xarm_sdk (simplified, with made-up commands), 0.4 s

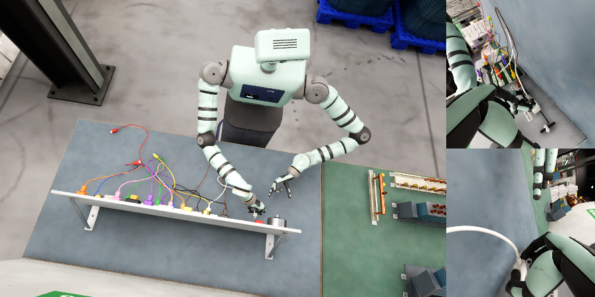R 607 75 60, 50 0 -87, 0 100 0, 6, tips 15 26 91, 15 52 92, 5 38 53. L 507 178 99, 94 8 -34, -8 100 0, 61, tips 13 10 103, 13 -89 104, 5 -37 62. Base. Camera 764 -136 1290, -36 0 -93, -15 99 6
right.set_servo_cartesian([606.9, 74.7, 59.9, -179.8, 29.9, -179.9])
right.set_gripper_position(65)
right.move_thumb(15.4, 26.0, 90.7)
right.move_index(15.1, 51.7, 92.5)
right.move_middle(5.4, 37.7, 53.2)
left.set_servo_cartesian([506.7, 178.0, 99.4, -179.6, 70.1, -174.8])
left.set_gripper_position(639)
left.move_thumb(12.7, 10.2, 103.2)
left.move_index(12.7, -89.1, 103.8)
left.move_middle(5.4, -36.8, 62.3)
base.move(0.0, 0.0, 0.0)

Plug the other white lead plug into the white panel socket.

right.set_servo_cartesian([607.1, 74.7, 59.8, -179.8, 29.9, -179.9])
right.set_gripper_position(0)
right.move_thumb(17.1, 47.2, 77.4)
right.move_index(19.8, 29.5, 76.1)
right.move_middle(5.4, 37.8, 53.2)
left.set_servo_cartesian([550.9, 140.0, 83.4, -179.8, 70.1, -175.0])
left.set_gripper_position(638)
left.move_thumb(12.7, 10.4, 103.9)
left.move_index(13.1, -88.6, 103.8)
left.move_middle(5.4, -36.7, 61.6)
base.move(-0.1, 0.0, 0.0)
